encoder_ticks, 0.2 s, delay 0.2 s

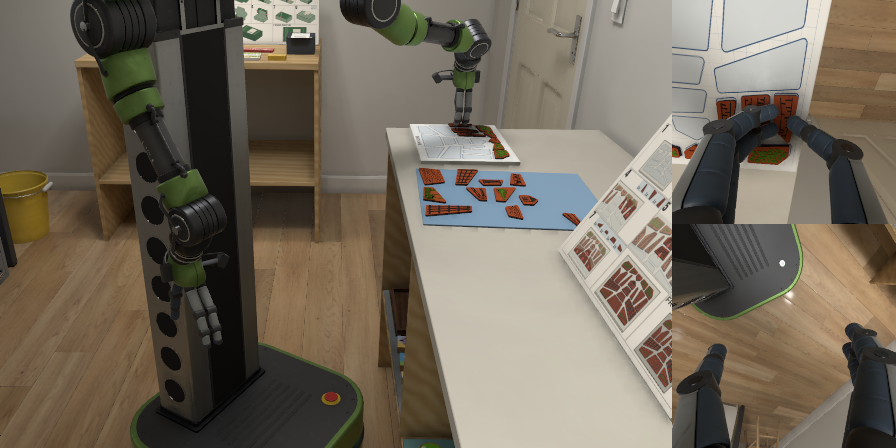R joints 2 -26 58 8 -63 13, 57 -218 651, 12 -9 -99, 94 -32 14, 126, tips 0 -75 146, 12 74 147, -12 74 147. L joints 67 11 67 -37 -58 -112, 218 685 856, 1 0 -100, -51 86 -1, 9, tips 0 12 144, 12 -14 146, -12 -13 146. Torso joints 804. Base. Camera 804 -941 1347, -46 77 -43, 85 52 1
2067,1752,2704,2137,1329,2192,126,0,-75,146,12,74,147,-12,74,147,2808,2177,2812,1626,1387,773,9,0,12,144,12,-14,146,-12,-13,146,804,0,0,2048

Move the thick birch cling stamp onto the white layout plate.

2048,1752,2705,2148,1330,2204,126,0,-75,146,12,74,147,-12,74,147,2808,2183,2786,1618,1402,788,0,0,9,143,12,-11,145,-12,-10,145,804,0,0,2048
